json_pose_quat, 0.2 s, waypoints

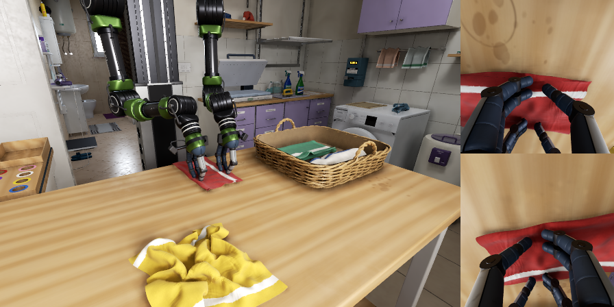R 508 -62 898, -3 8 -100, -100 0 3, 15, tips 0 -17 146, 12 15 147, -12 15 147. L 514 44 898, -2 -9 -100, 100 0 -2, 14, tips 0 16 146, 12 -15 146, -12 -15 147. Base. Camera 1190 -361 1263, -79 49 -36, 53 85 0
{"right": {"position": [0.508, -0.062, 0.898], "rotation": [0.019, -0.704, 0.708, 0.041], "gripper": 0.015, "thumb": [0.000, -0.017, 0.146], "index": [0.012, 0.015, 0.147], "middle": [-0.012, 0.015, 0.147]}, "left": {"position": [0.514, 0.044, 0.898], "rotation": [0.024, 0.706, 0.706, -0.040], "gripper": 0.014, "thumb": [0.000, 0.016, 0.146], "index": [0.012, -0.015, 0.146], "middle": [-0.012, -0.015, 0.147]}, "base": [0.000, 0.000, 0.000]}

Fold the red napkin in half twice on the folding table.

{"right": {"position": [0.508, -0.061, 0.914], "rotation": [0.022, -0.704, 0.708, 0.039], "gripper": 0.014, "thumb": [0.000, -0.016, 0.145], "index": [0.012, 0.015, 0.146]}, "left": {"position": [0.514, 0.044, 0.914], "rotation": [0.026, 0.706, 0.706, -0.036], "thumb": [0.000, 0.016, 0.145], "index": [0.012, -0.015, 0.147]}, "base": [0.000, -0.001, 0.000]}
